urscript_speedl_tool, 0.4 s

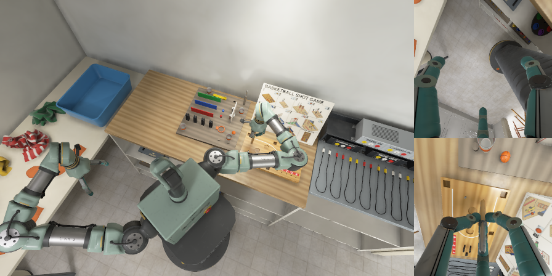R 281 1132 653, 0 100 -1, 66 1 75, 10, tips 0 -14 146, 11 6 146, -10 6 146. L -525 948 333, 0 100 0, 71 0 71, 142, tips 0 82 147, 71 -41 147, -71 -41 147. Base. Camera 1277, 0 87 49, 100 0 0

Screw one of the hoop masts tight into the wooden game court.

speedl(in_tool([-0.001, 0.001, 0.015, -0.01, 0.01, 0.00]), a=5) # right
rq_move(255) # right
set_thumb([0.000, 0.000, 0.000]) # right
set_index([0.000, 0.000, 0.000]) # right
set_middle([0.000, 0.000, 0.000]) # right
speedl(in_tool([0.000, 0.000, 0.000, 0.00, 0.00, 0.00]), a=5) # left
rq_move(0) # left
set_thumb([0.000, 0.000, 0.000]) # left
set_index([0.000, 0.000, 0.000]) # left
set_middle([0.000, 0.000, 0.000]) # left
set_base([0.000, 0.000, 0.000])
